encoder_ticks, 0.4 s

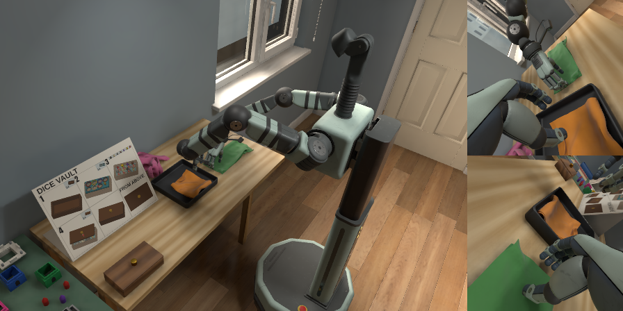R joints 91 -15 22 44 -16 -36 -63, 544 118 28, -2 -1 -100, 4 100 -2, 44, tips 13 11 105, 18 68 105, 3 67 106, -10 68 102. L joints 125 28 -15 84 -48 -34 -72, 518 292 144, 3 -8 -100, -34 94 -8, 41, tips 13 -13 104, 20 -66 105, 5 -66 105, -8 -34 55. Torso joints 735. Base. Camera -263 1276 1194, 41 -67 -62, -82 -57 8
3082,1873,2304,2548,1871,1641,1331,44,13,11,105,18,68,105,3,67,106,-10,68,102,3469,2367,1881,3004,1504,1660,1223,41,13,-13,104,20,-66,105,5,-66,105,-8,-34,55,735,0,0,2048

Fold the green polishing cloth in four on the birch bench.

3034,1866,2300,2477,1873,1610,1320,44,13,11,105,17,68,105,3,67,106,-10,68,102,3469,2367,1881,3004,1504,1660,1223,41,13,-12,104,20,-65,105,5,-66,105,-8,-33,55,735,0,0,2048
